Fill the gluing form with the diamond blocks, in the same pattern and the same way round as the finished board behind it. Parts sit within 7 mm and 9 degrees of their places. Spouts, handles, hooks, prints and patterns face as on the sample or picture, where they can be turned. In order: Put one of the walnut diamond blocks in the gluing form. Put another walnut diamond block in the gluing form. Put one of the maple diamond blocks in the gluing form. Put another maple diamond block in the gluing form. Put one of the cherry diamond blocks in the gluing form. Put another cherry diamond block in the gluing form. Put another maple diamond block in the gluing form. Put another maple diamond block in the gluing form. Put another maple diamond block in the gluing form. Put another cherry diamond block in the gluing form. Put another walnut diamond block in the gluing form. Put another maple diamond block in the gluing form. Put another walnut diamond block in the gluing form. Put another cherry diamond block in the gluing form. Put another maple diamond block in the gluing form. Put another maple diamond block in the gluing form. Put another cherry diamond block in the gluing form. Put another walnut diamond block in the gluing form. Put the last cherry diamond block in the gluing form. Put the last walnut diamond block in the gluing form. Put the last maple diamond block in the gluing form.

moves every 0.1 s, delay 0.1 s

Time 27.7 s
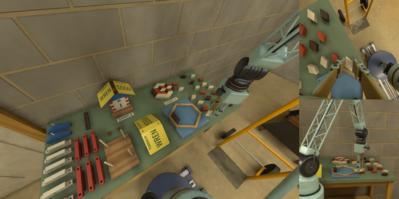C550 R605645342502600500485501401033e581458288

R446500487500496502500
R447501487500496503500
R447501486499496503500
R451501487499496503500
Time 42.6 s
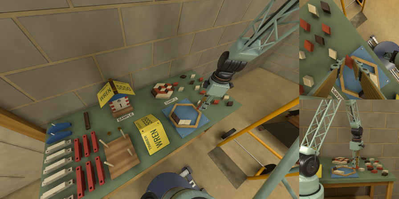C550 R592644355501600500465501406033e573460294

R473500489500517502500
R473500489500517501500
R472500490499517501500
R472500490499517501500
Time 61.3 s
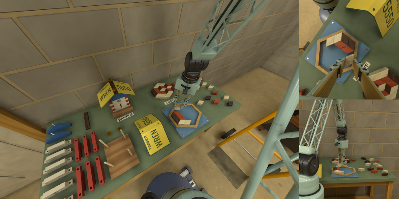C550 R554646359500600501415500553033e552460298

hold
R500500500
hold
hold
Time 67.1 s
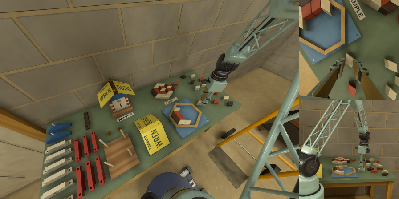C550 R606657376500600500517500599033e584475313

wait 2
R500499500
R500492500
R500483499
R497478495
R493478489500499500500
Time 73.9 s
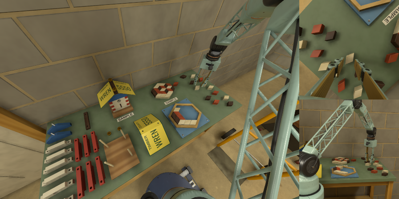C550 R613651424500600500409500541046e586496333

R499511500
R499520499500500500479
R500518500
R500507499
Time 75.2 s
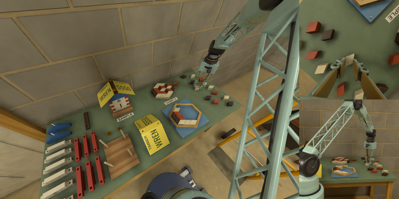C550 R613656423500600500409500542033e586497335

R490478490
R483481482499501500500
R476486476
R471492471499502501500
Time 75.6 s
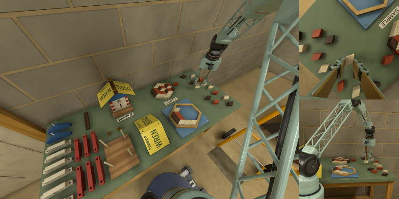C550 R609647419501600501409500542033e583489329

R468495467499502501500
R466498465499502501500
R465499465498502501500
R466500465498502501500
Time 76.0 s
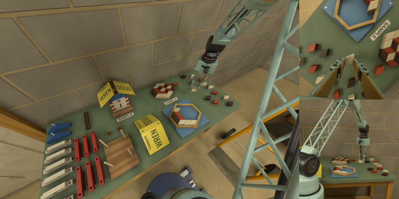C550 R597644407501600502410500544033e575479320

R466500465498502501500
R466500464498502501500
R466500465498502501500
R466500465498503501500
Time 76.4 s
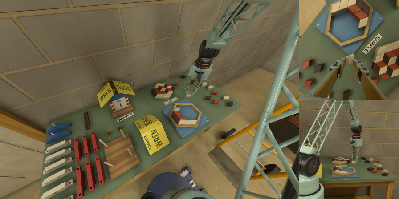C550 R580644390501600502412500548033e566471312

R466500466
R469501469498502502500
R472502472498502502500
R478502478
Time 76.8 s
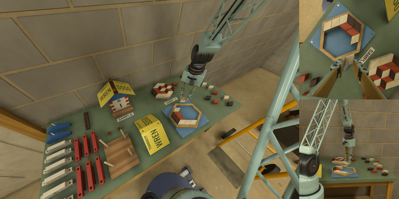C550 R566645375502600501414501551033e558465305

R484502484499501501500
R491502491
R495501495
hold
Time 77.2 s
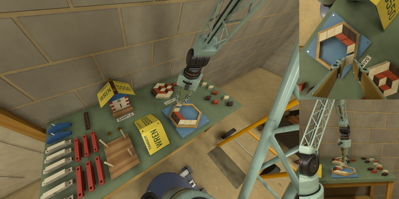C550 R558645367501600501415500552033e554462302

hold
hold
hold
hold
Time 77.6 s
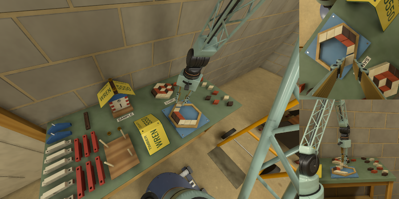C550 R558645367500600500415500552033e554462302

R499507500
R499513500
R500513499
R500508497
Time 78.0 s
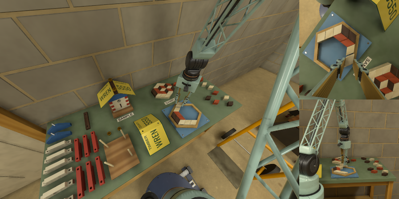C550 R557649367500600500415500552033e554464304

R500507498
R500509499
R499509499
R499508500500500500513
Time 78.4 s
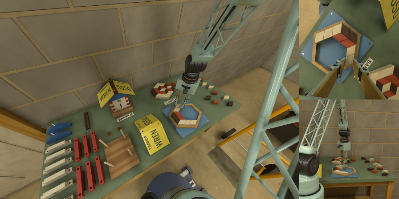C550 R557653366500600500415500552033e554466307

hold
hold
hold
hold
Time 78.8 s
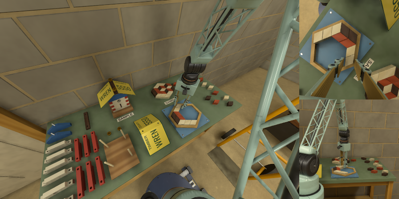C550 R557654366500600500415500552046e554467308

hold
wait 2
R500490500
R502481500
R511482501
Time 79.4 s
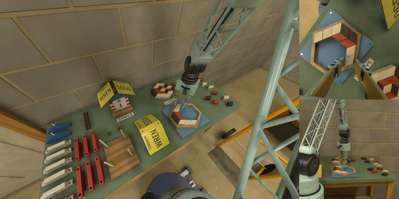C551 R557653366500600500415500552046e554466307

R522491504500501500500
R535497506
R544499507499502500500
R551500507499502500500
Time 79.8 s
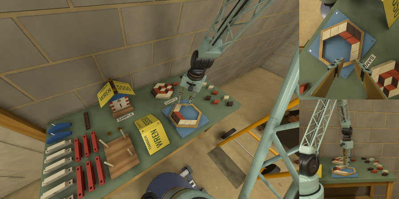C550 R566647368500600501415500553046e560464303

R554500508500502499500
R556500508501502499500
R556501509501502498500
R556500508500502498500
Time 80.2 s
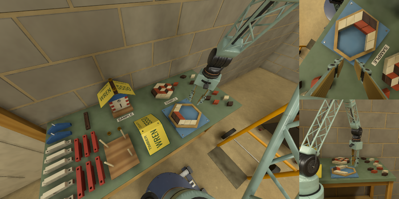C550 R589647371498600500417499556046e574466305

R555500509500502498500
R556501509500502498500
R555502509500502498500
R551503508501502497500
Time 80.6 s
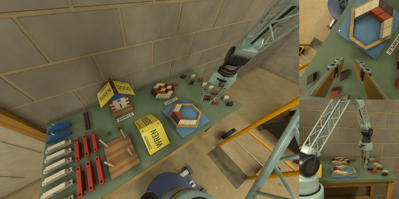C550 R614648374498600500418499558046e588471306

R545504507501502497500
R536506506
R527506504
R516505503
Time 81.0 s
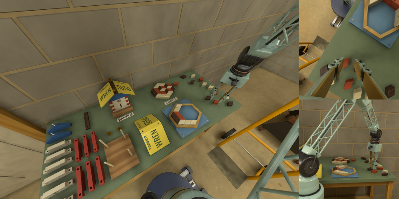C550 R632649377498600500420499560046e599476308

R508503501
R503502501
hold
hold
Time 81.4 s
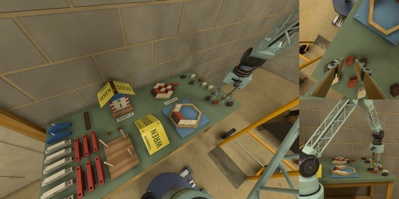C550 R638651378500600500420500560046e602478309

R499500500500501500500
hold
hold
hold
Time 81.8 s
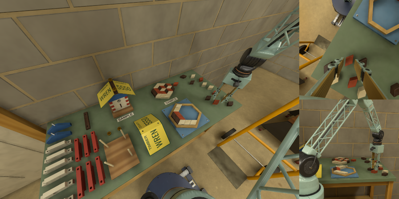C550 R638651378500600500420500561046e601478309

R500511500
R500520500500500500479
R500518500
R499507500
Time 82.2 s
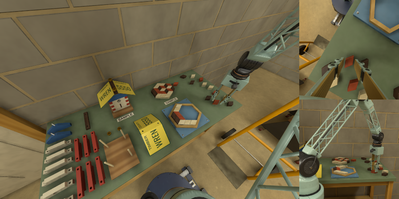C550 R638657378500600500420500561041e602480311

hold
R500501500
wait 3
R500499500
R500492500
R499483499
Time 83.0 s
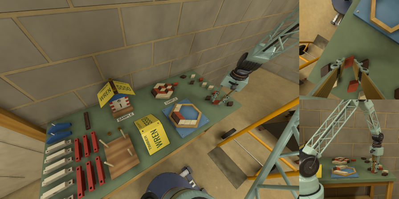C550 R638657378500600500420500561033e603481312

R495477497500502500500
R488478494500505500500
R478482490499508500500
R470486485499511500500
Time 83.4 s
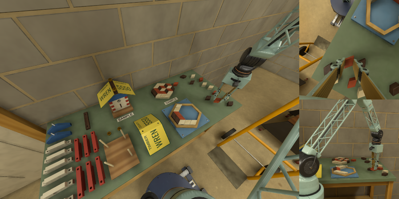C550 R635649377500600501423500563033e599475307

R463492482499514500500
R459495479499516501500
R456498478499517502500
R456500478499517502500
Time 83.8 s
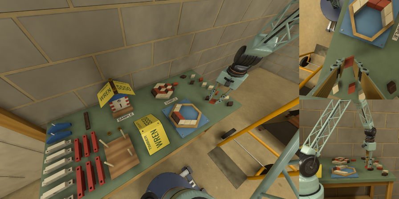C550 R620644369502600501437500578033e589468301

R456500479499516502500
R456500479499516502500
R456500478499517502500
R456501478499517502500
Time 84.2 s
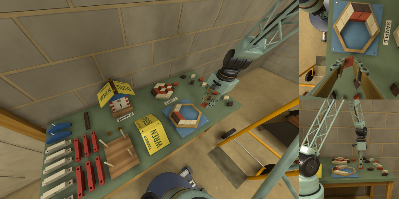C550 R601644360502600501459500591033e578462297

R457500478499516502500
R457500479499516502500
R460501481499515502500
R465502483499514502500
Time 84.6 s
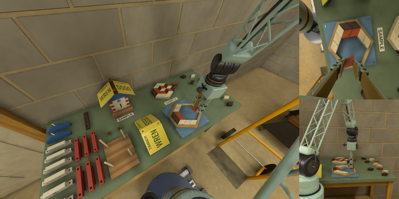C550 R582644350502600501484500599033e567457292

R472502486499511502500
R479502490499508502500
R488502495499505502500
R494502497
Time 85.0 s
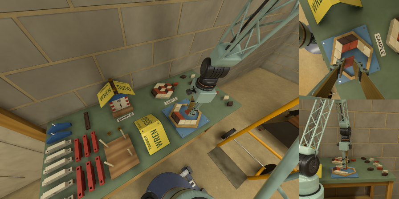C550 R569645344502600500501500600033e560456290

hold
hold
hold
hold
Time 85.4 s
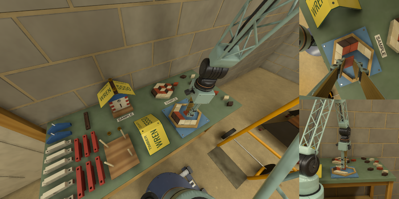C550 R567646343500600500503500600033e560456290

hold
R500508500
R500515500
R500519500501501500500
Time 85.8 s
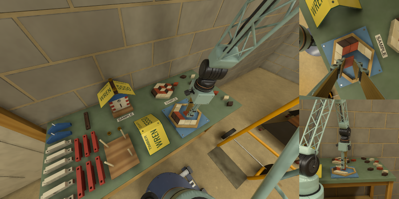C550 R567647343500600500503500600033e560457292

R500516500
R500511500
R500506500500500500510
R500502500500500500507
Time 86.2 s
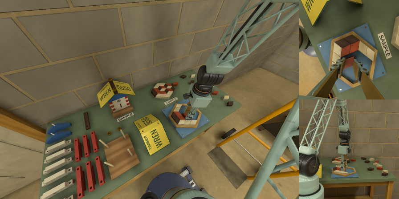C550 R567654343500600500503500600033e561460298

R500501500
hold
R500499500
R500492500
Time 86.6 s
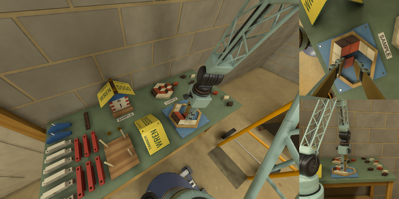C550 R567654343500600500503500600040e561461298

R500486502
R500491512
R500500522
R500506518
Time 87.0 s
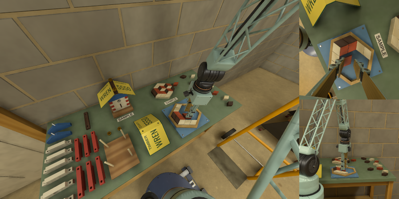C550 R567651347500600501503499600040e561459296

R500505505
R499503496
R497503492
R495502488
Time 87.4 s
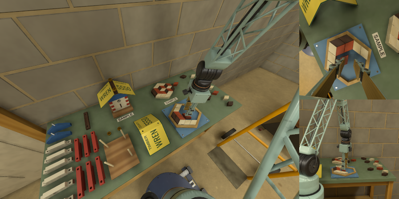C550 R567652349500600500503500600040e561461299

R494502486
R496502490
hold
hold
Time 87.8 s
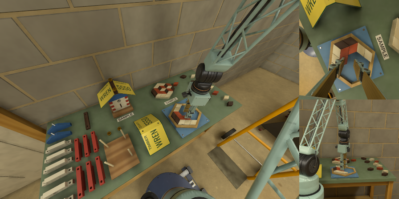C550 R565652344500600500503500600040e560459297

hold
R500495500
R501489501500499500506
R507489505500496500500
